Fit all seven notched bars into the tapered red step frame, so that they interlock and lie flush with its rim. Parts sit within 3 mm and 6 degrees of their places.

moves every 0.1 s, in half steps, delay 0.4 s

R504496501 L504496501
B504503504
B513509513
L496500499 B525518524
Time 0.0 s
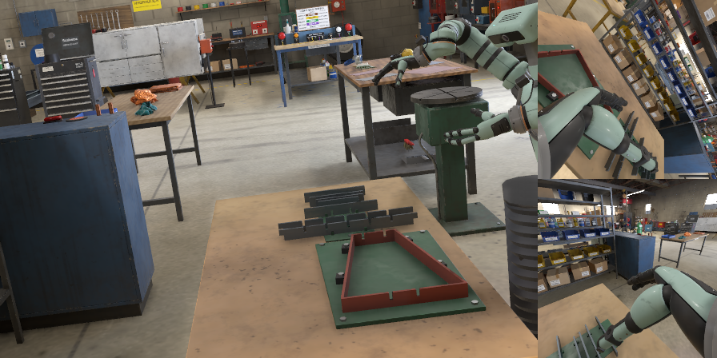C515 R582573770433567467447490584081t513490603i518589604m503590605e655547831 L603586642446497584576456548080t513510603i518411604m503411605e685639623

R489504496 B535526535
B542532542
B545534545
B544533545
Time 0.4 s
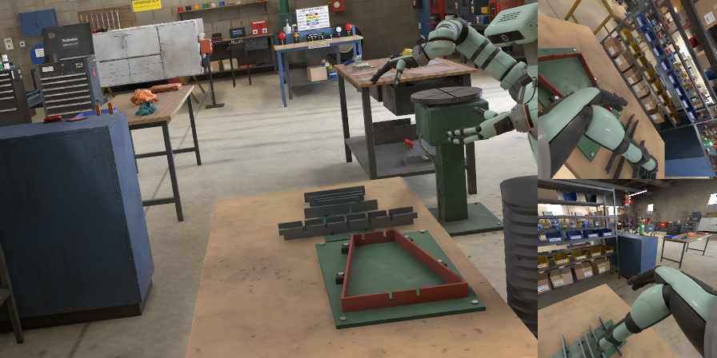C515 R578573766434567465445489583081t513490603i518589604m503590605e651547829 L603585639444497582575457550080t513510603i518411604m503411605e684639621

B539530540
B531524531
B519515520
B508506509
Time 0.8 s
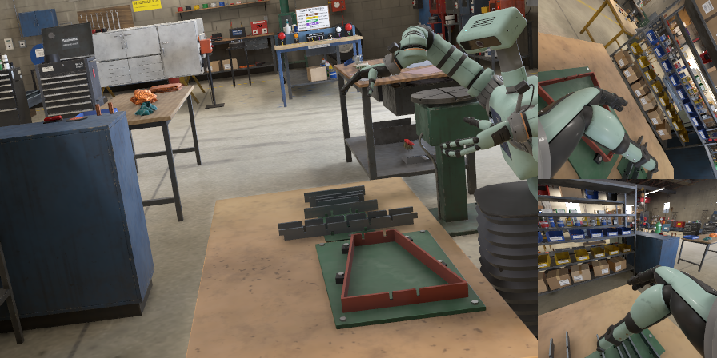C515 R552574739440567457435490575081t513490603i518589604m503590605e621547814 L592586616433497575568456559080t513510603i518411604m503411605e679639611

hold
hold
hold
hold
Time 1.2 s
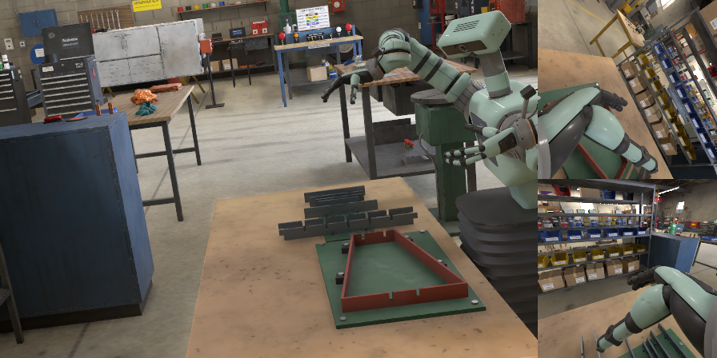C515 R539574720443567453429489570081t513490603i518589604m503590605e599546799 L590586601428497569563456564080t513510603i518411604m503411605e676639603

hold
hold
hold
hold
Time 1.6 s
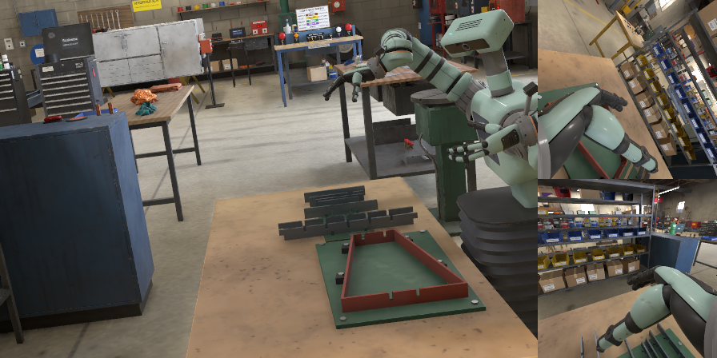C515 R541573722443567452429490570081t513490603i518589604m503590605e598547798 L592585603428497569563456564080t513510603i518411604m503411605e676639602

hold
E497502
E479513
E452530
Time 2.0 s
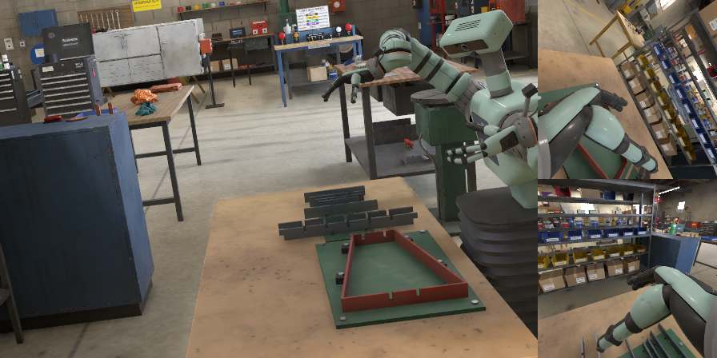C515 R540573721443567452429490570081t513490603i518589604m503590605e598547798 L591586602428497569563456564080t513510603i518411604m503411605e676639602

E428545
E424548
E442537
hold
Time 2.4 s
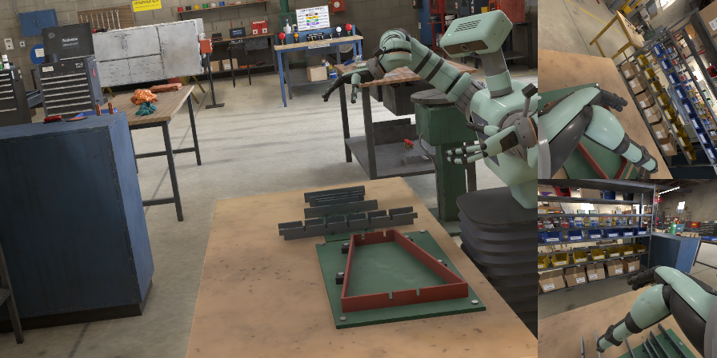C515 R540574721443567452429490570081t513490603i518589604m503590605e598547798 L591586602428497569563456564080t513510603i518411604m503411605e676639602

hold
hold
hold
hold
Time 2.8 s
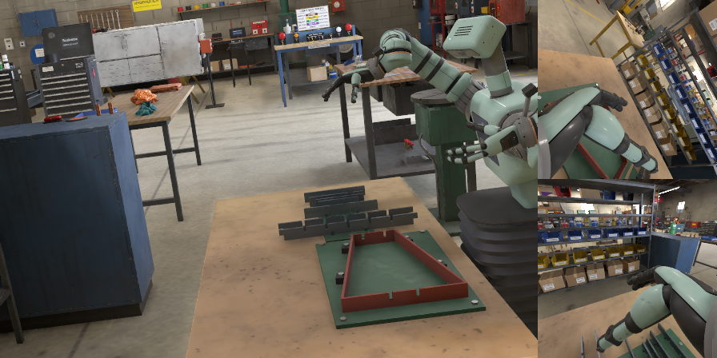C515 R540573721443567452429490570081t513490603i518589604m503590605e598547798 L591586602428497569563456564080t513510603i518411604m503411605e676639602

hold
R507486516 L501498506t500499500i500501500m500501500
R511472530 L498502512t500494501i500506501m500507500
R516458546 L495502513t500489501i500511501m500512500
R520446559 L495502513t500485501i500514501m500512500
R523442563 L497502514t500487500i500512500m500512500
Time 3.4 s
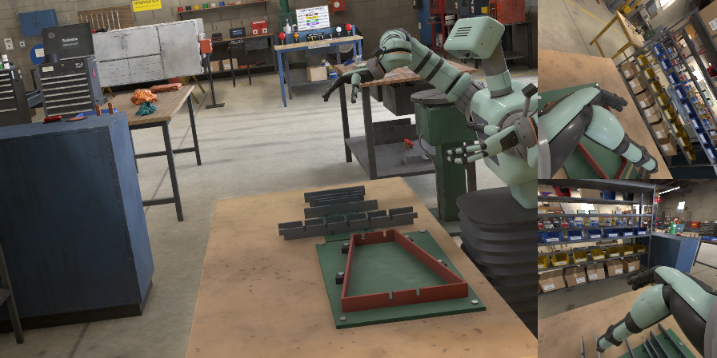C515 R540573721443567452429490570081t513490603i518589604m503590605e598547798 L591586602428497569563456564080t513510603i518411604m503411605e676639602

R521446561 L498502512t500489500i500511500m500512500
R516456548 L496502511t500488500i500511500m500512500
R510470532 L496502511t500487500i500512500m500512500
R507484516 Lt500489500i500512500m500512500
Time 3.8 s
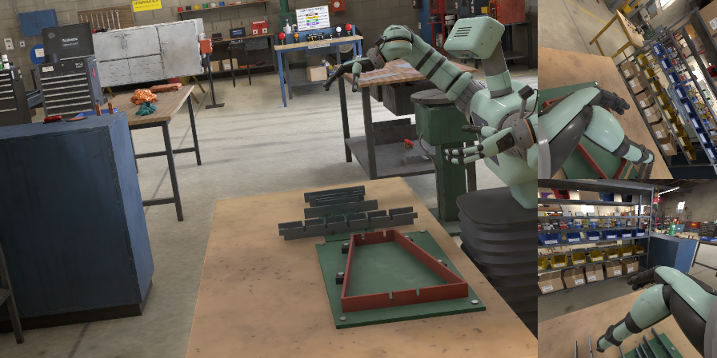C515 R543565730443567452429490570081t513490603i518589604m503590605e603545807 L590587604428497569563456564066t513500605i518422606m503421605e675640603

L502498502t500490500i500506500m500510500
L502498502t500497500i500506500m500505500
Lt500496500m500503500
Lt501492498i500508498m500503499
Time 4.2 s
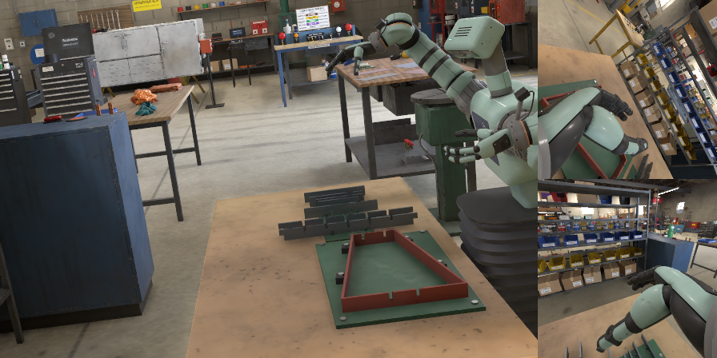C515 R546557740443567452429490570081t513490603i518589604m503590605e609544815 L589588607428497569563456564041t513488605i518434606m503434605e675641603

Lt500498500i500501500m500501500
R503496505 L504494503i500499500
R503494505 L506492503
hold
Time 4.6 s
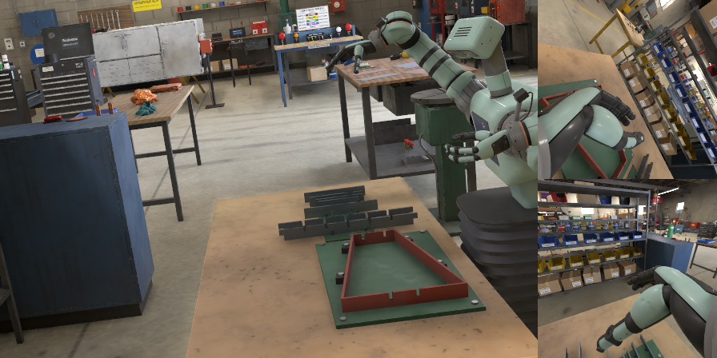C515 R547556741443567452429490570081t513490603i518589604m503590605e610543815 L588588607428497569563456564020t513478605i518445606m504444605e675641603

hold
R504498503
hold
hold
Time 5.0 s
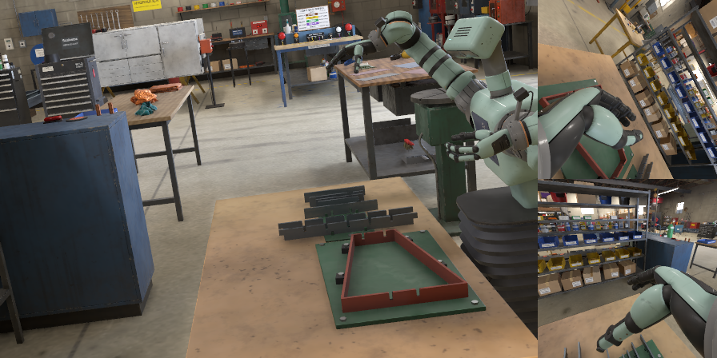C515 R547556741443567452429490570081t513490603i518589604m503590605e610543816 L589588607428497569563456564016t513475605i518446605m504446605e675641603

L497500506498504502500
L484508511494510501500
L468518520486516501500
L453526532479524504500
L441532546472534509500
L430538562465542512500
